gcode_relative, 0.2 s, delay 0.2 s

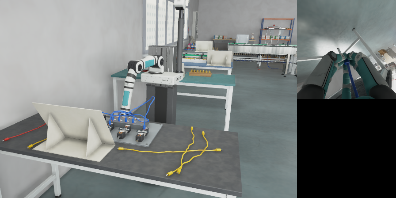R 602 114 607, 12 67 -74, 19 71 68, 10, tips 0 -12 146, 12 -4 147, 7 10 147, -9 10 146, -12 -4 146. Base. Camera 2193 907 1499, -87 -40 -29, -42 91 1

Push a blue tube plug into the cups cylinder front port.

G91 G1 X-24.8 Y-7.4 Z51.6 A-1.7 B0.8 C-1.5 S15.3
M100 (thumb) 0.0 4.4 -4.4
M100 (index) -6.1 1.0 -7.5
M100 (middle) -3.5 -5.0 -6.5
M100 (ring) 4.0 -4.6 -6.5
M100 (little) 5.0 2.0 -6.1
